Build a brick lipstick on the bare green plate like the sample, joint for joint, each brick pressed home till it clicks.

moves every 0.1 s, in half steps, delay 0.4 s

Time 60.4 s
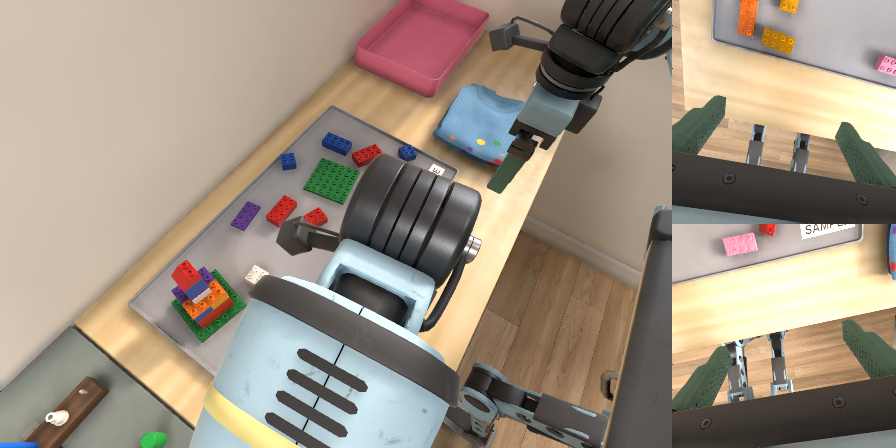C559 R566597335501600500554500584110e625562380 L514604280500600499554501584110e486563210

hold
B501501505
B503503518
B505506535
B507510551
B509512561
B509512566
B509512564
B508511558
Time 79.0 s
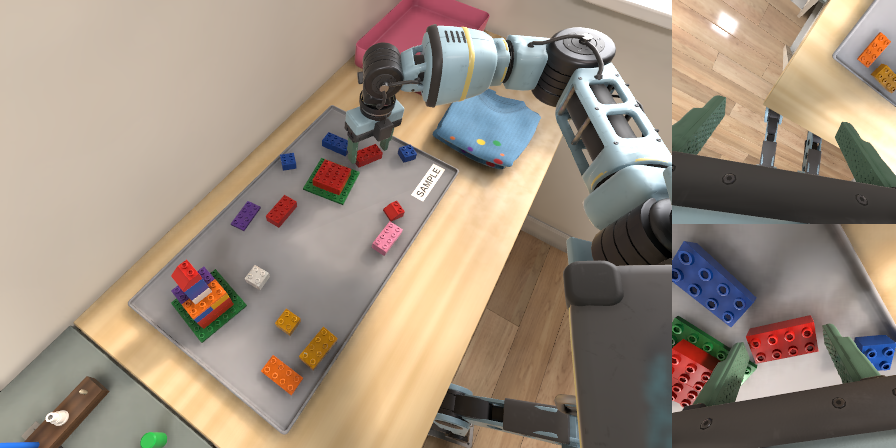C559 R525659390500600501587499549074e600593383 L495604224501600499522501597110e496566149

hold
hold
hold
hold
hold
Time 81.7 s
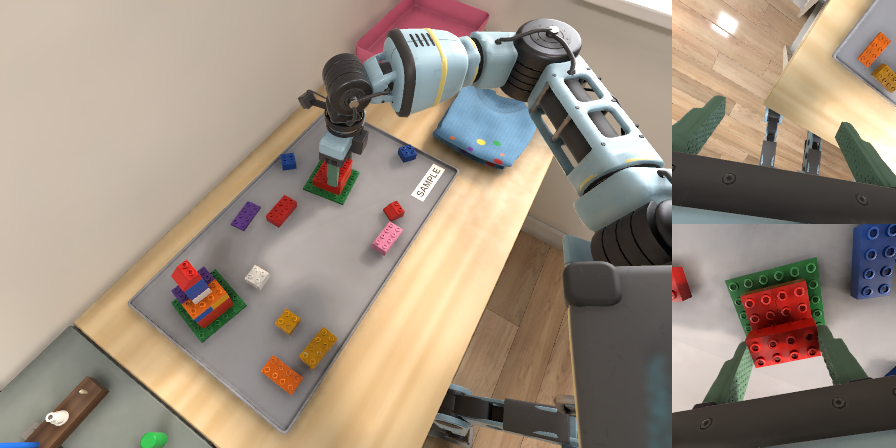C559 R508651371500600500539500592062e584589382 L495604224501600499522501597110e496567150

R500516500
R500524500
R500528500
R500526500
R500524500
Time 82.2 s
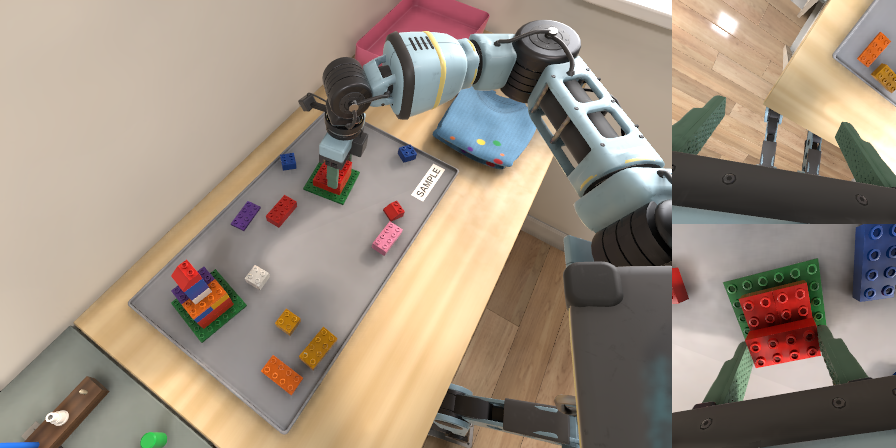C559 R508653371500600500539500592062e584590382 L495604224500600499522501597110e496567150

hold
hold
R500512500
R500502500500500500512
R500500500
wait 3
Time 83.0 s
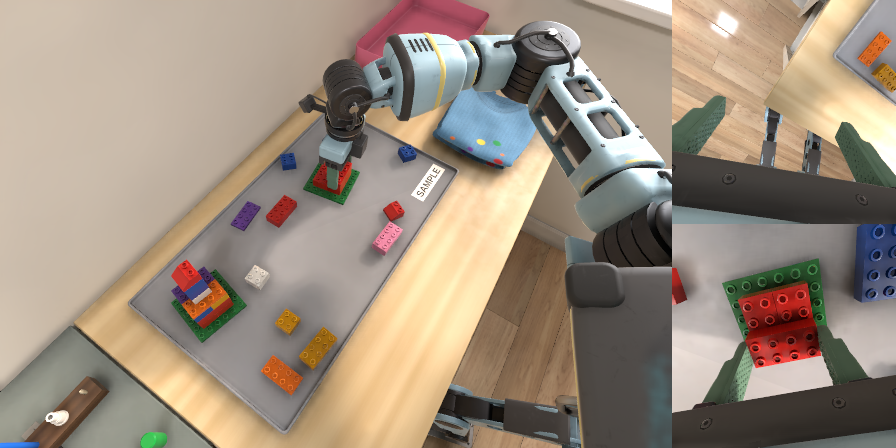C559 R508654371500600500539500592062e584590382 L495604223500600499522501597110e496567150

hold
R497472499500502500500
R491446495500504500503
R466444475500506500500
R439462458499510498500e433476484
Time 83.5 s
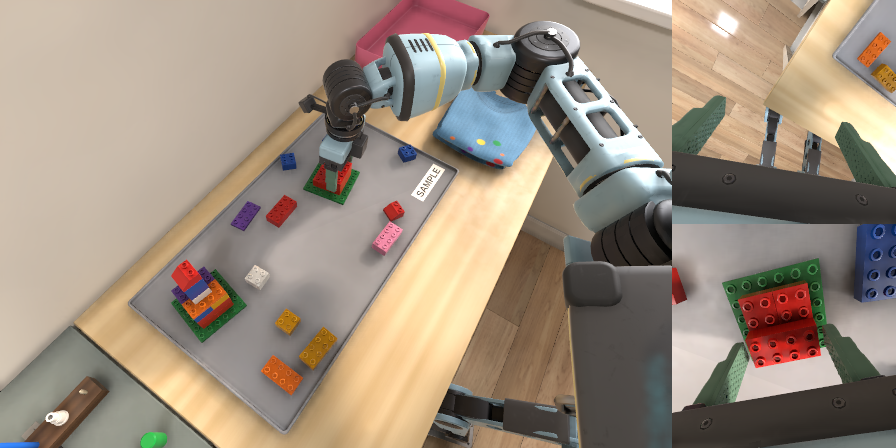C559 R508654371500600500539500592074e584590382 L495604224501600499522501597110e496567150

R421492446499510498500e416482474
R416520442500510500500e409492468
R421538444500510500500e414506464 Le503496497
R427538450501510502500
R443536461501508502500
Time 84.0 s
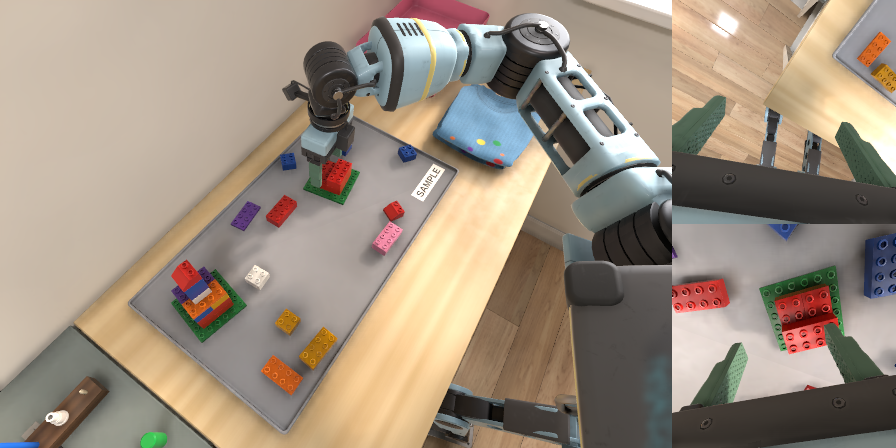C559 R499643365500600500545500590077e577587380 L495604224500600499522501597110e496567150

R462530475500506500500
R480516489
R494504496
hold
hold
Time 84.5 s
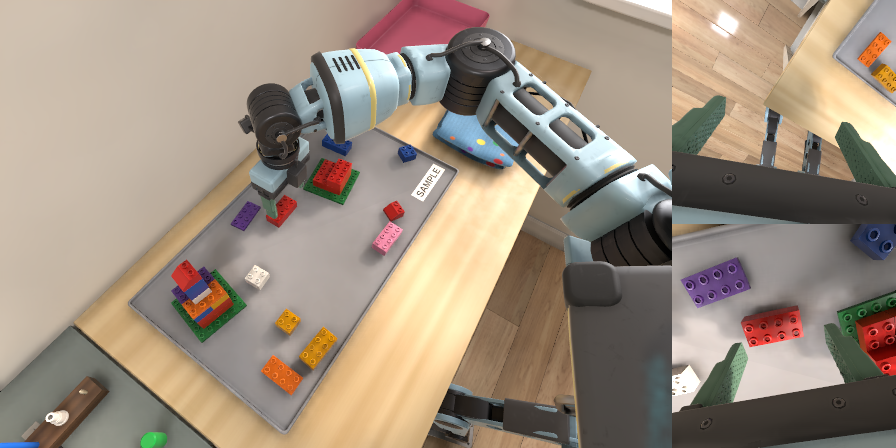C559 R481651352500600501552499586077e555588370 L495604224501600499522501597110e496566149

hold
hold
R501500502
hold
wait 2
R500516500
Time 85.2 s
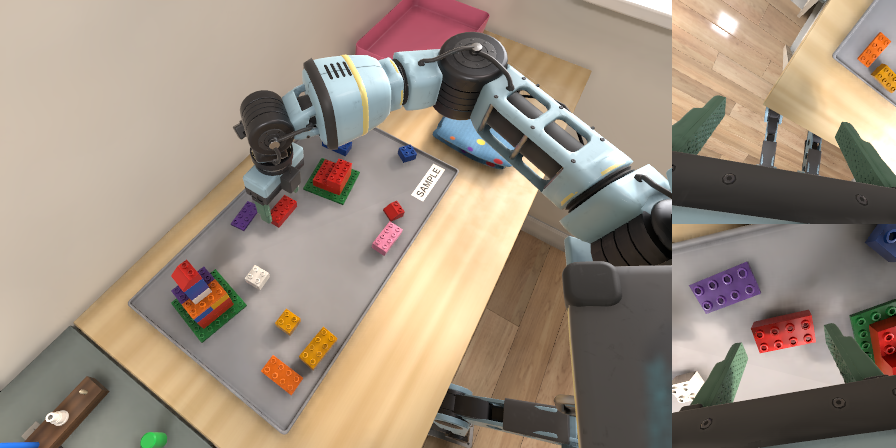C559 R479653351500600500553499585077e553588369 L495604224501600499522501597110e496566149

R500530500
R500532500
R499526498
R502514499
R500504500
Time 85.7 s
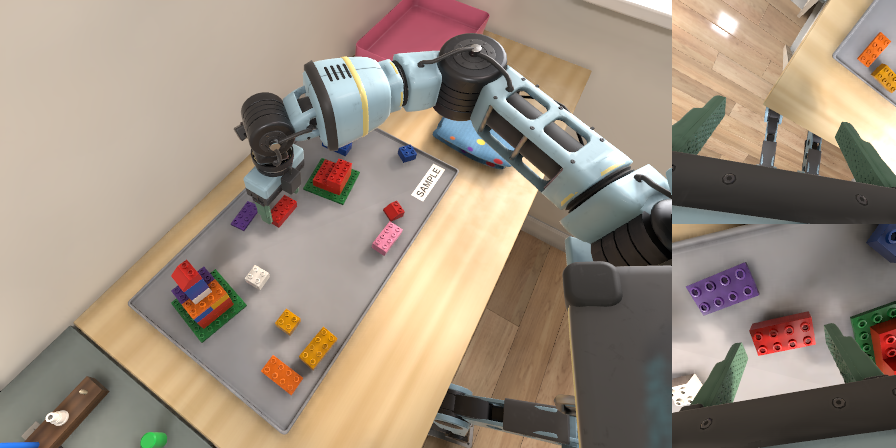C559 R479656351501600500553499585077e553589369 L495604224501600499522501597110e496566149

hold
R500500500498500501475
hold
hold
hold
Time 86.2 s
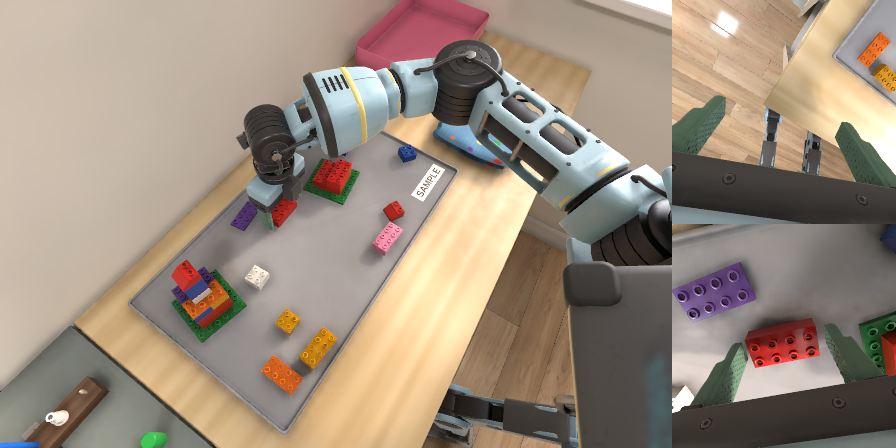C559 R479660351500600500553499585077e552591369 L495604224501600499522501597110e496566149

hold
R500502500
hold
hold
hold
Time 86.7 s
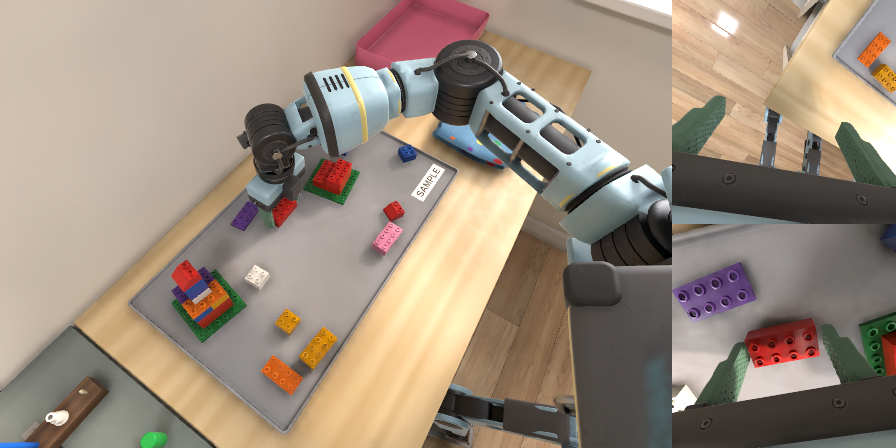C559 R479660351500600500553500585065e553591369 L495604224501600499522501597110e496566149

hold
R504480505
R512458513500496500500
R526448531501492502500
R544452549502490499500
R554464562501490497500
R557476565500490500500e564488530
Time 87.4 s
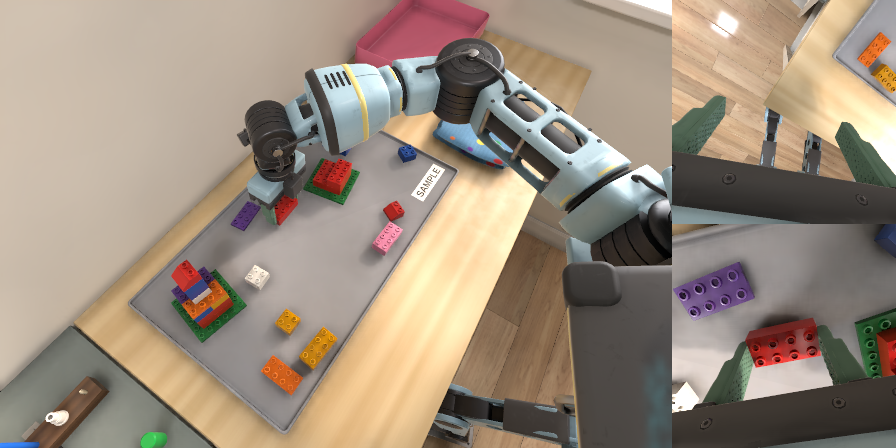C559 R479657352500600500552500585062e553591369 L495604224501600499522501597110e496566149

R554490564500490500500
R553500560500490500500
R541512546500492500500
R525520529499494498500
R510514513
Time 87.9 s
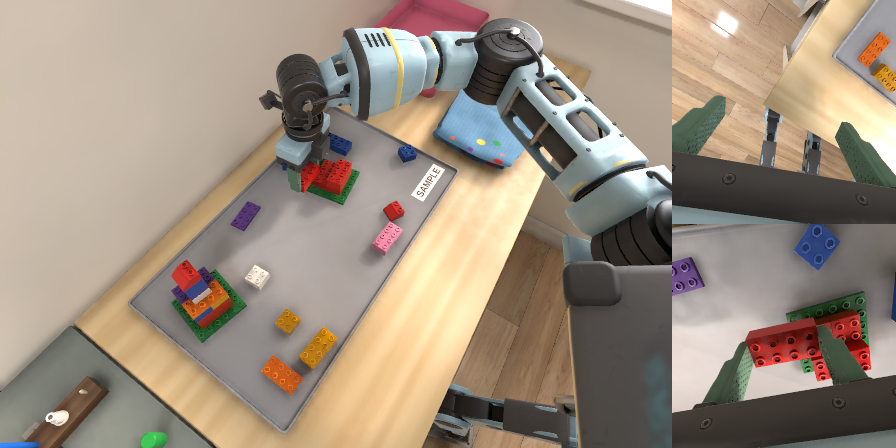C559 R492647366499600500544500590062e567587376 L495604224501600499522501597110e496566149

hold
R500500500
hold
hold
R504504498
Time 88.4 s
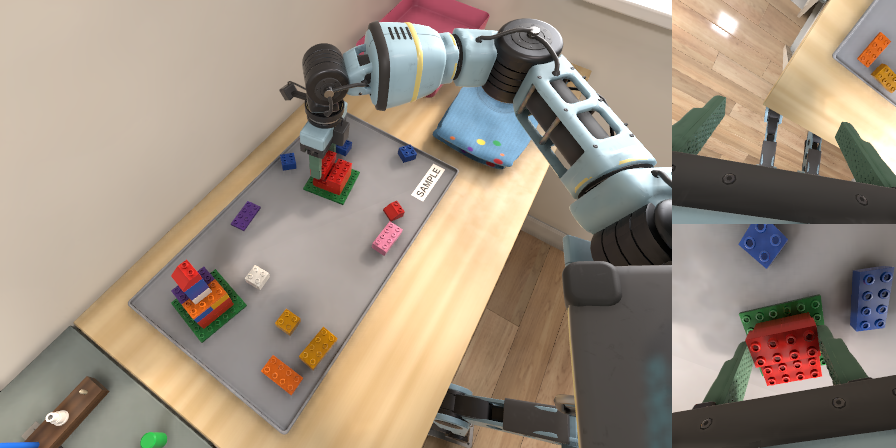C559 R499650375500600500539500592062e576588380 L495604224501600499522501597110e496566149

R509506496
R507508497
R504510498
R502512499
R500512500
R500512500
R500518500
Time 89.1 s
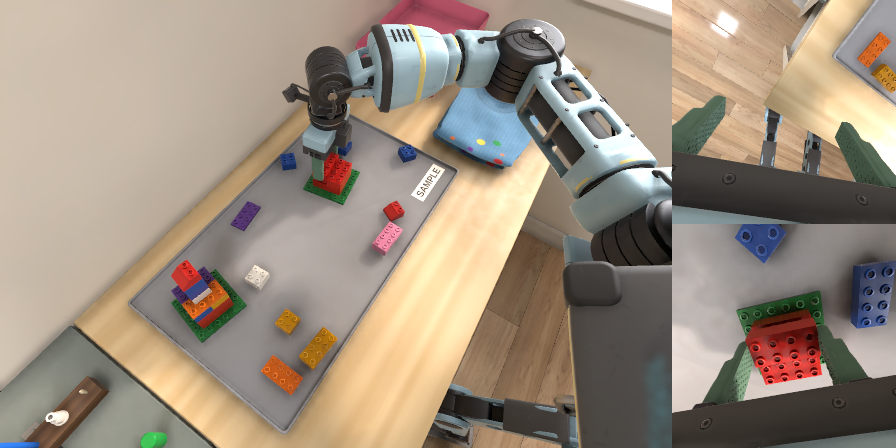C559 R501651374500600500539500592062e577589380 L495604224501600499522501597110e496566149

R500524500
R500530500
hold
hold
R500512500
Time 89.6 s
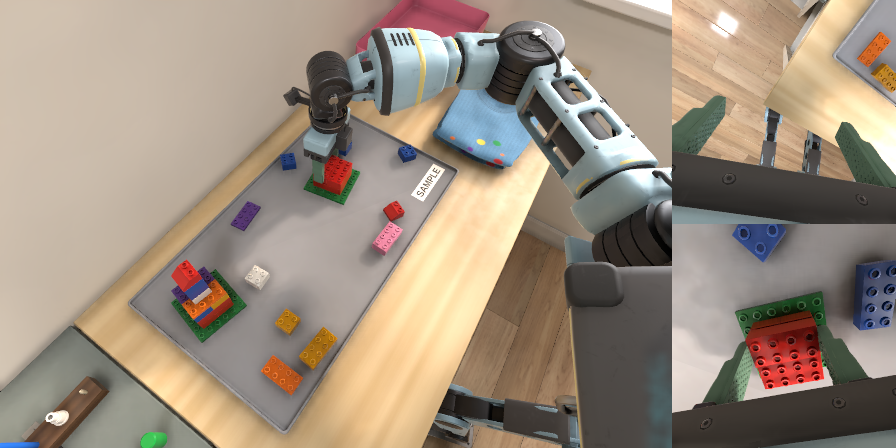C559 R501653374500600500539500592062e577590380 L495604224500600499522501597110e496566149

R500502500500500500512
R500500500
hold
hold
hold
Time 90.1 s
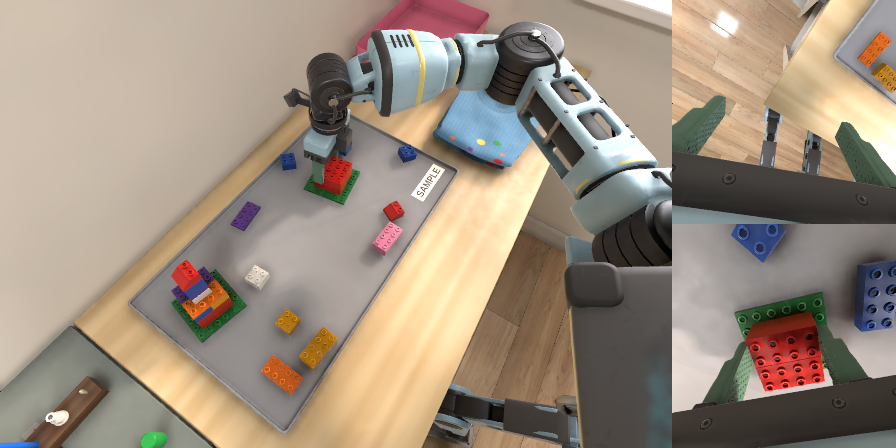C559 R501654374500600500539500592062e577590380 L495604224501600499522501597110e496566149

hold
R499472498
R500444494500502500500
R499426472500506500500e497474499
R501428444500508500500e493472494
R498448416500508500500e484476493
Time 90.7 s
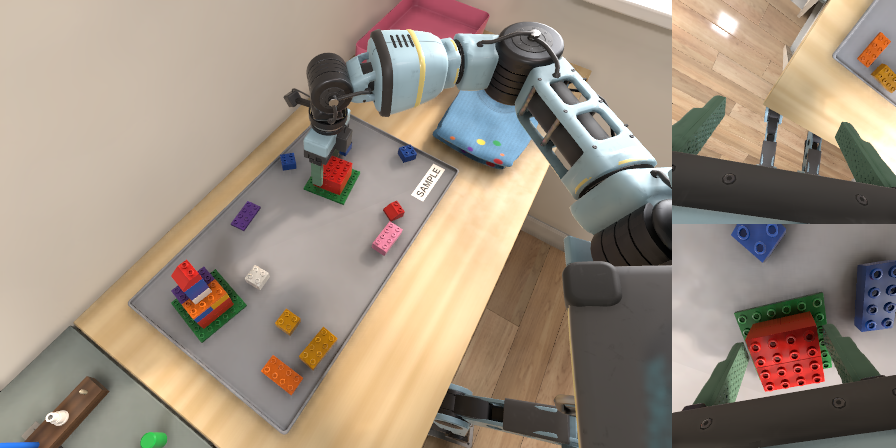C559 R501654374500600500539500592074e577590380 L495604224501600499522501597110e496566149

R500476400501508497500
R500496394499508498500
R498508390500508500500
R499514392500508500500
R499518392498508501500e452490479
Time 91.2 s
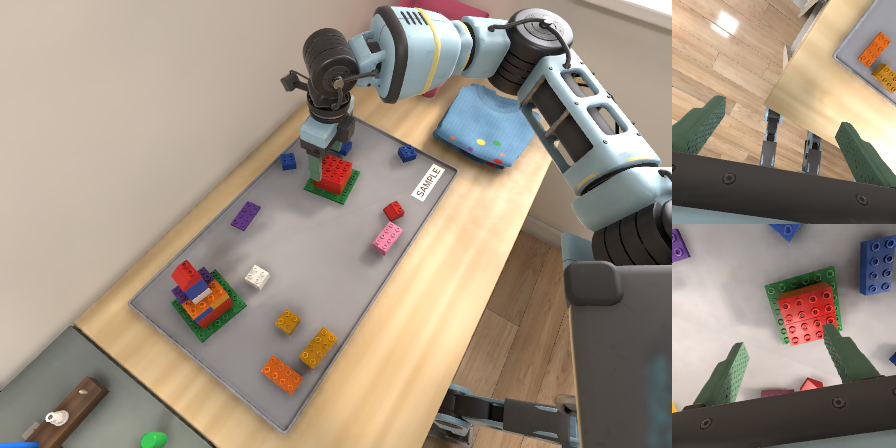C559 R501637363500600500544500590074e576584379 L495604224501600499522501597110e496566149

R499520392498508501500
R500522394498508501500
R499526392497508499500
R498526395500508500500
R500528394500508500500e430500451
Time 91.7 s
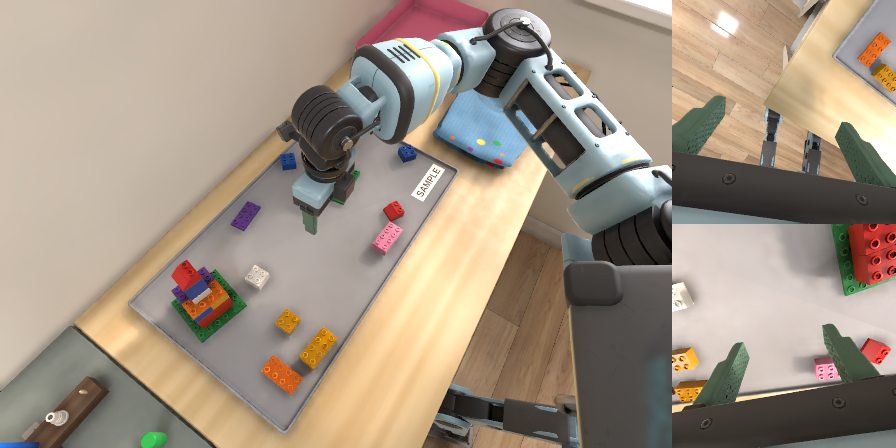C559 R501639334500600501551499586074e565582375 L495604224501600499522501597110e496566149

R500528394498508501500e432498446
R499528403498508501500
R499528409498506501500
R500524426500506500500
R498520449500504500500
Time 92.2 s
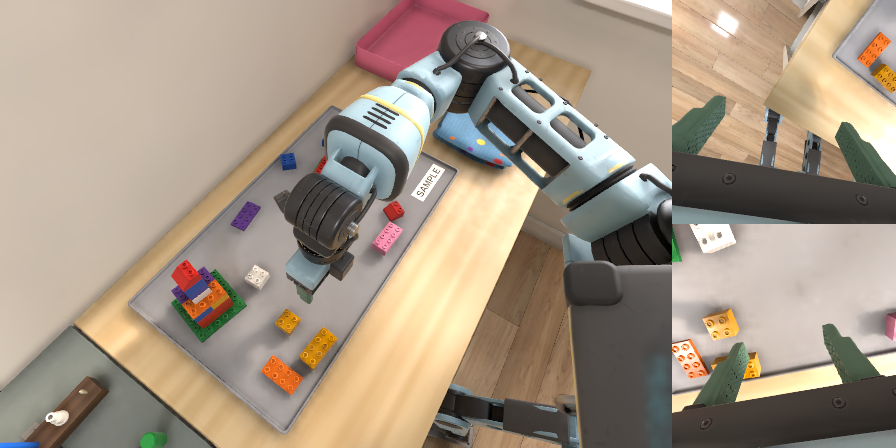C559 R501646305500600501557499582074e548583365 L495604224501600499522501597110e496566149

R500512474
hold
hold
hold
R499516503
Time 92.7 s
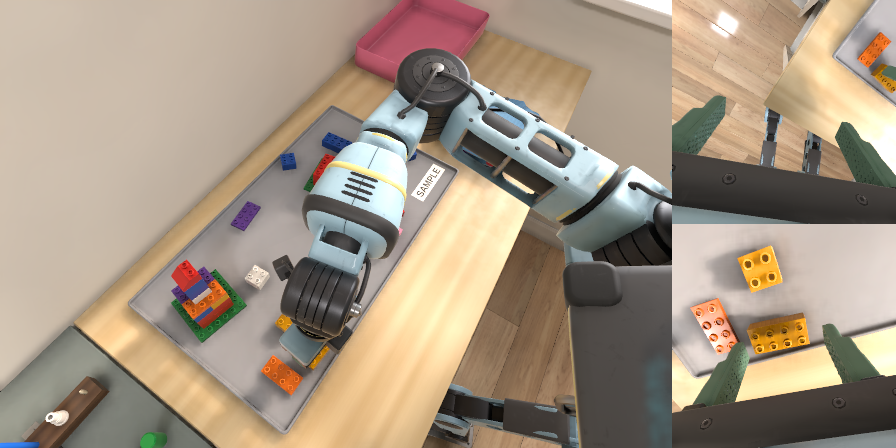C559 R500653284500600501562499579074e534585351 L495604224501600499522501597110e496566149

R500530504
R500532504
R498524501498500501500
R500514500
hold
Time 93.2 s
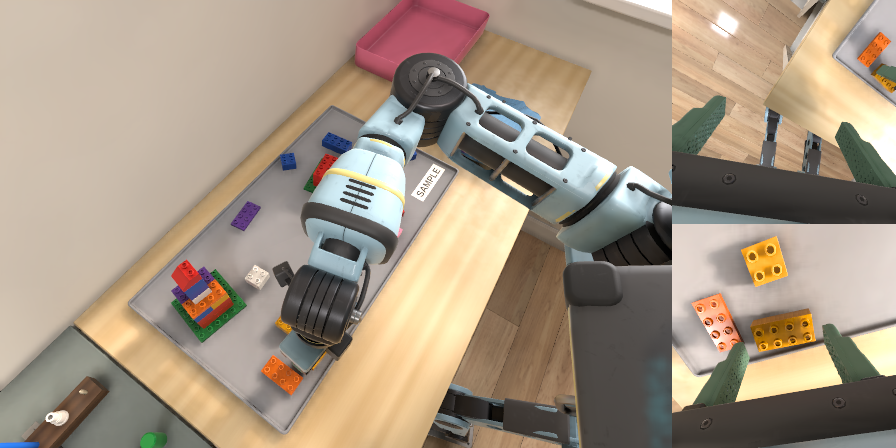C559 R500654283500600500562500579074e534586351 L495604224501600499522501597110e496566149

hold
R500500500500500500478
hold
R499502498
hold
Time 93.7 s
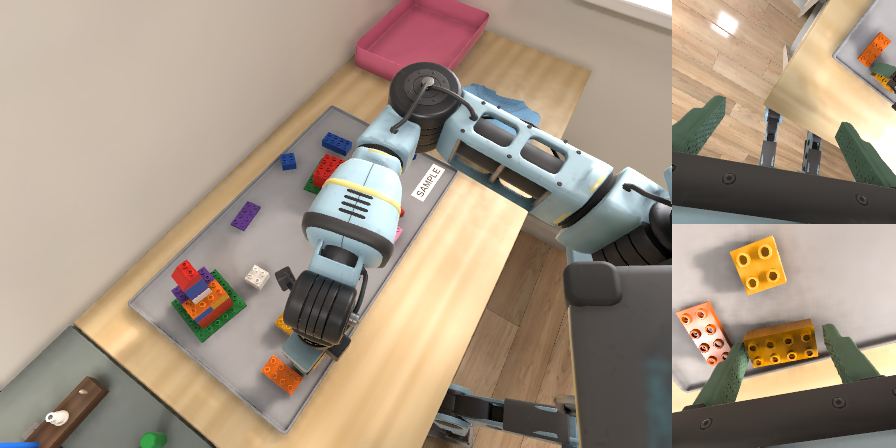C559 R500660283500600500562500579074e534589351 L495604224501600499522501597110e496566149

R500502500
hold
hold
R501480519
R502460540
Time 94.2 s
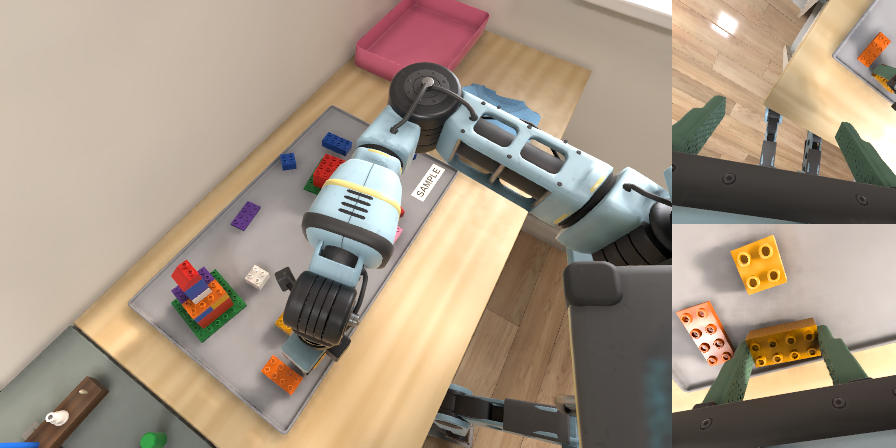C559 R500660283500600500562500579062e534589351 L495604224501600499522501597110e496566149

R503454570e545472546
R506460595500504500500e564478560
R508468609500518500500e573488563
R507474612502532499500e576490558
R507482612501544497500e573494550
R506480614500552500500e577496544
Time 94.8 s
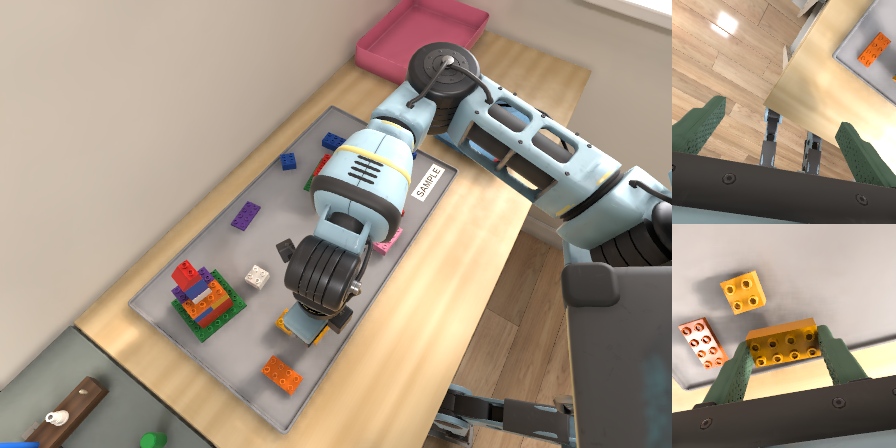C559 R501652294500600500562501579062e539586357 L495604224501600499522501597110e496566149

R508484614500556500500e574500539
R507486612502556499500
R507488612502556499500
R508490614500556500500
R508492614500556500500
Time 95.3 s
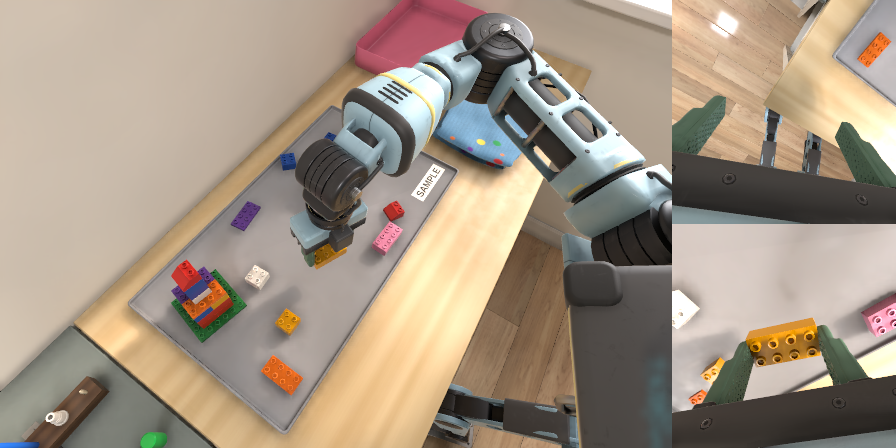C559 R503646325500600499586501551062e560583373 L495604224501600499522501597110e496566149

R508494614502556499500
R507498607502554499500e535502507
R507504601502554499500e526502506
R504510578501544502500e517504504
R503516555501532502500e510506503
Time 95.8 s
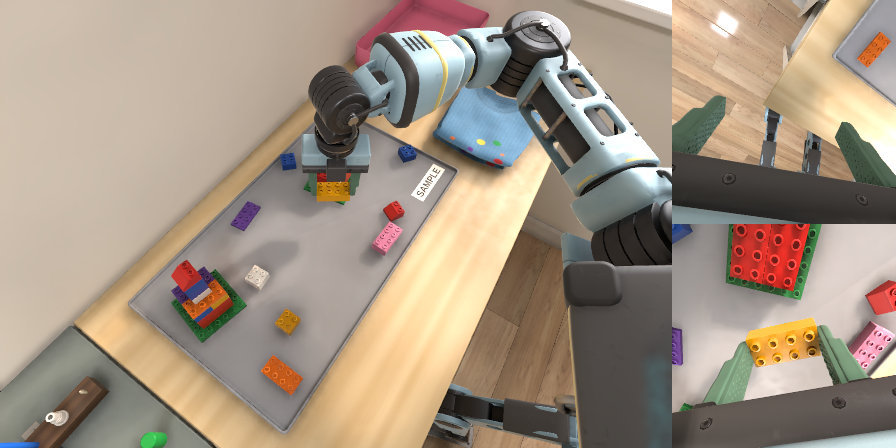C559 R505643355500600499600500500062e577586380 L495604224501600499522501597110e496566149

R500510526502516499500e503502501
R500504506
R499500498500500500500
hold
hold
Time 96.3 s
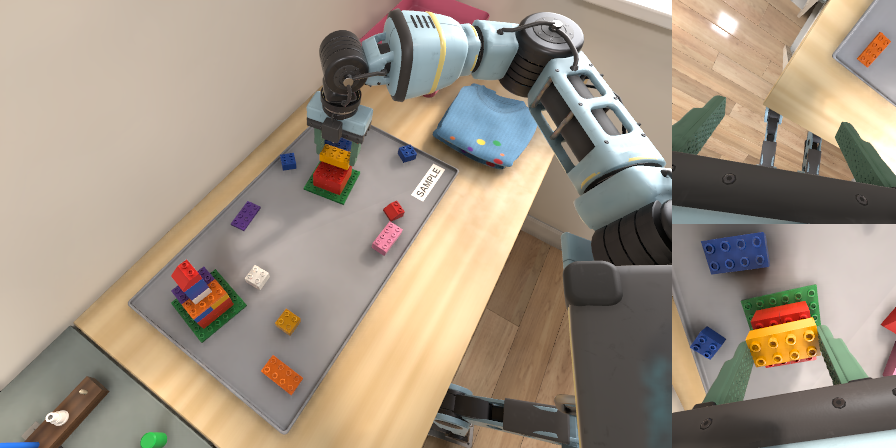C559 R506645376500600500592500461062e583587381 L495604224501600499522501597110e496566149

R500502500
R500506500
R499510498
R499510498
R500508500
R500508500
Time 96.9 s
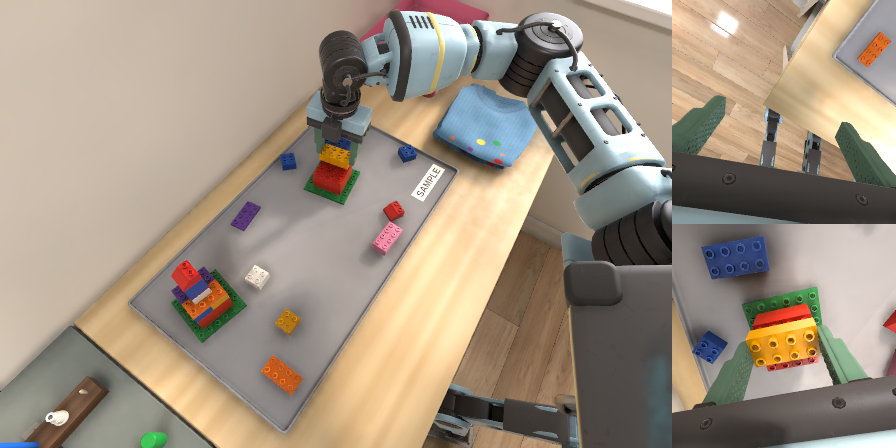C559 R506646376500600500592500461062e583587381 L495604224501600499522501597110e496566149

R500512500
R500518500
R500526500
R501532502
hold
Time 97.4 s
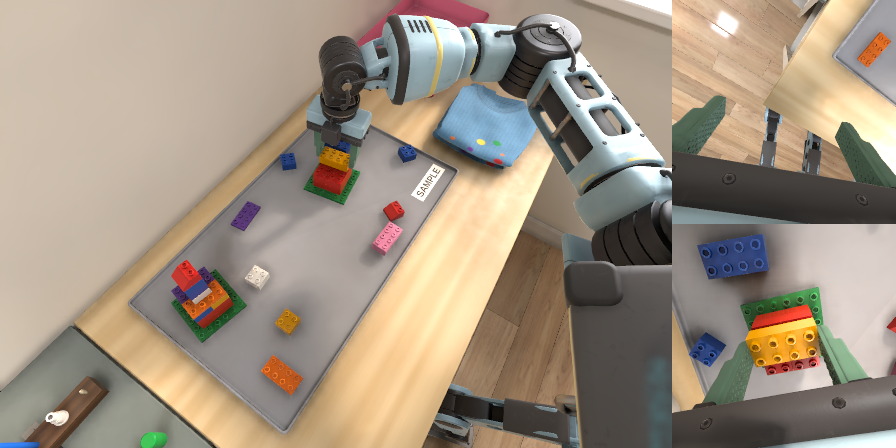C559 R506648376500600500592500461062e583587381 L495604224501600499522501597110e496566149

hold
hold
R501536502
R501538502
hold
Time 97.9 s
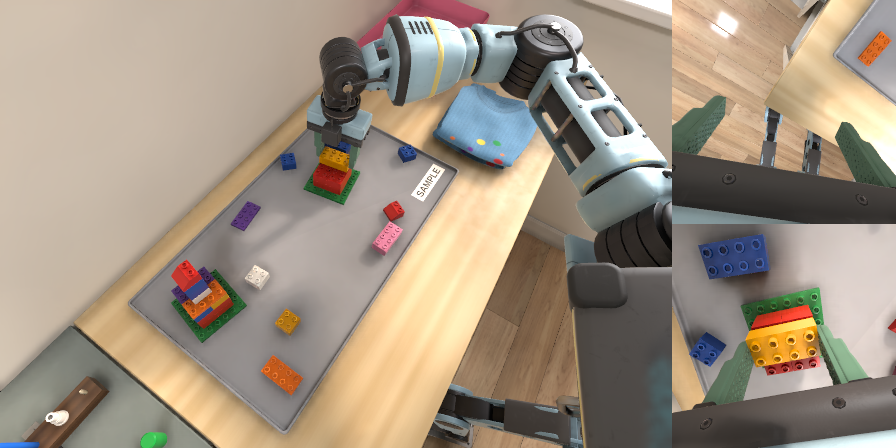C559 R506648376500600501592501461062e583588381 L495604223500600499522501597110e496566149

hold
R501516502
R501496502
R501488502
hold
R502498499
R500506500
R500510500
R500510500
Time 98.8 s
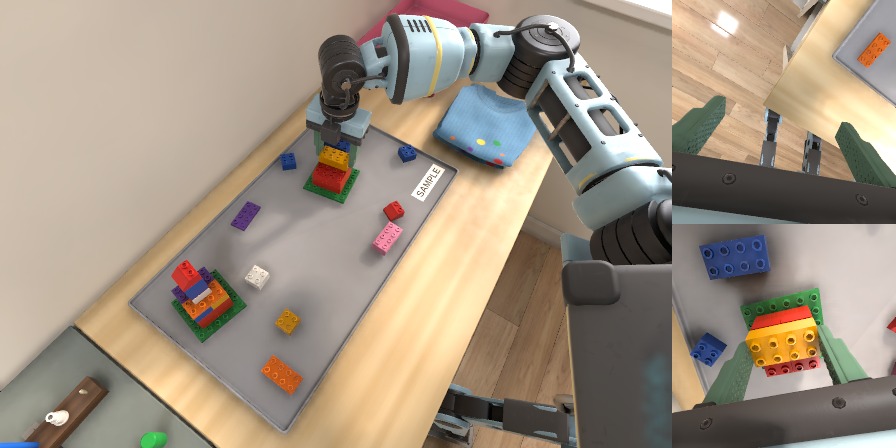C559 R506647377500600500592500461062e583588381 L495604224501600499522501597110e496566149

R500510500
R500516500
R500522500
R500528500
R503530501
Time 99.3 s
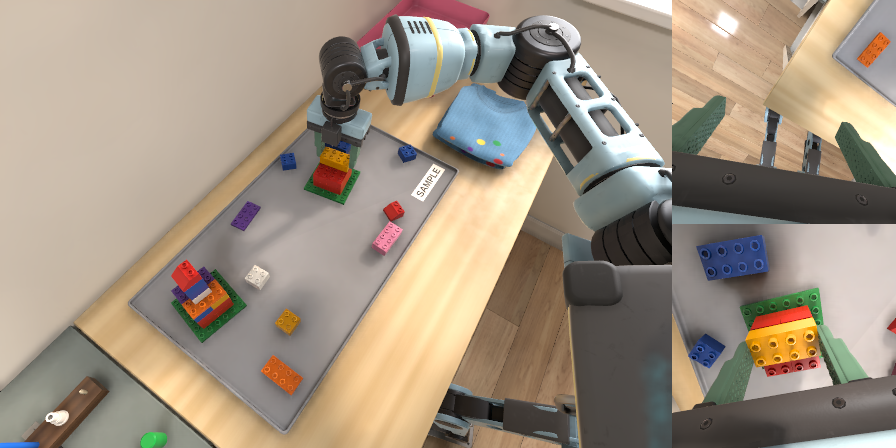C559 R506648376500600500592500461062e583588381 L495604224501600499522501597110e496566149

hold
hold
R500512500
R500502500499500498512
R500500500
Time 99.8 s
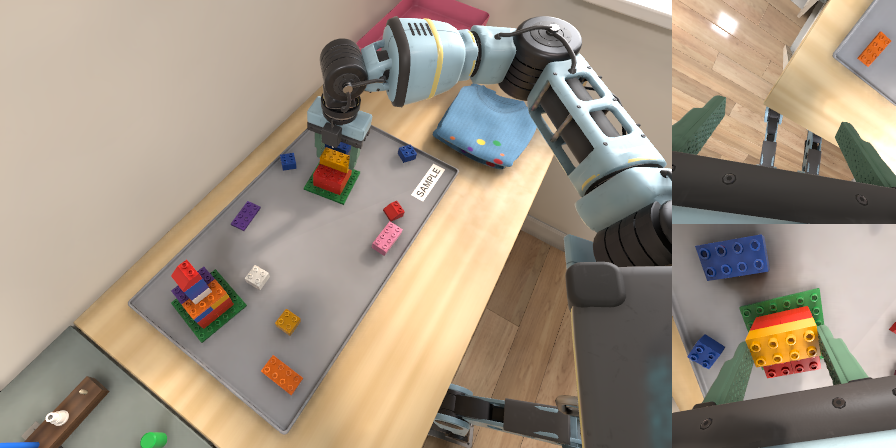C559 R506649376500600500592500461062e583588381 L495604223500600499522501597110e496566149

hold
R502498499
hold
hold
hold
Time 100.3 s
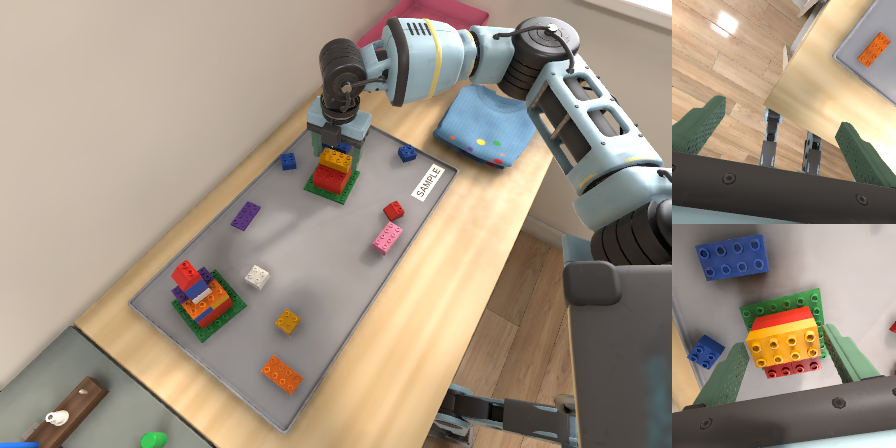C559 R506649376500600500592500461074e583588381 L495604224501600499522501597110e496566149

R501478502
R500456506500502500503e502482499 Le500500500
R500448526501504502500
R501456545500504500500
R503494559500506500500
R502532564502506499500
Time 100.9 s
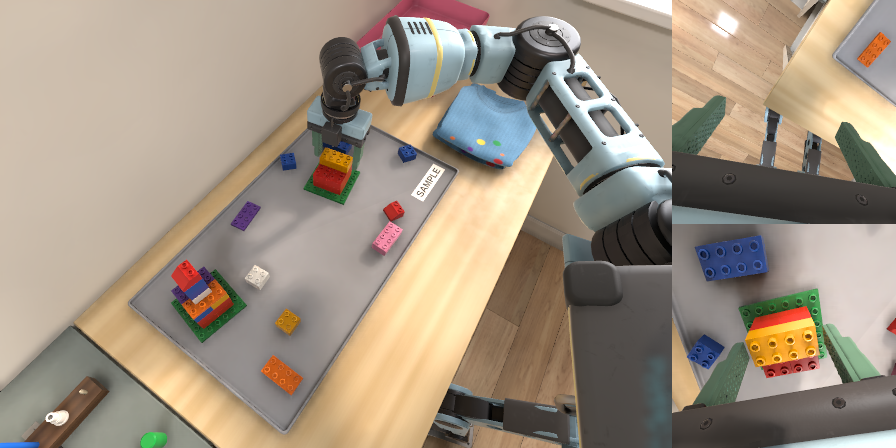C559 R506647377500600500592499461074e583588381 L495604224501600499522501597110e496566149

R502554564502504499500
R501556554500504500500
R501548539500504500500
R501536523
R499520509
